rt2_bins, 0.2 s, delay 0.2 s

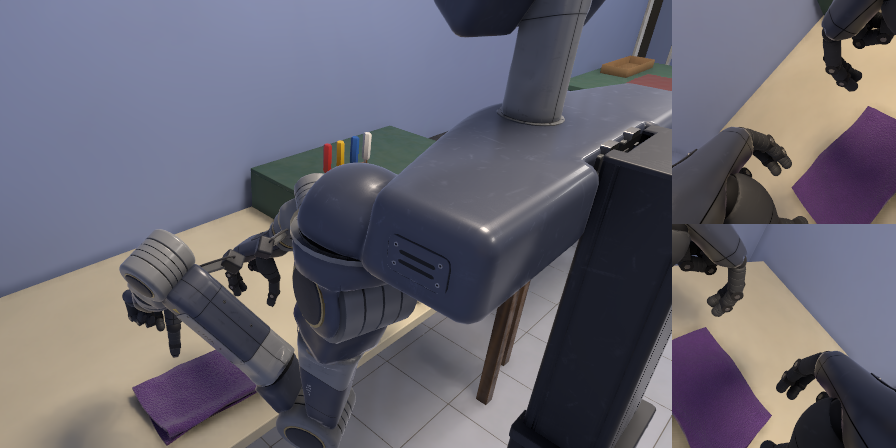R 420 82 968, 0 0 -100, 96 27 0, 52, tips 15 14 124, 23 80 126, 6 80 125, -10 40 66, -21 39 60. L 426 248 966, 0 0 -100, -95 31 0, 51, tips 15 -14 125, 24 -80 125, 6 -80 125, -10 -40 66, -21 -39 60. Base. Camera -199 541 1538, 60 -64 -49, -71 -70 4

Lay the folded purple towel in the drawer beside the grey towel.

0 139 128 95 129 128 122 118 128 128 128 128 128 128 128 128 128 128 128 128 128 128 128 142 129 96 129 128 123 118 128 128 128 128 128 128 128 128 128 128 128 128 128 128 128 128 128 128
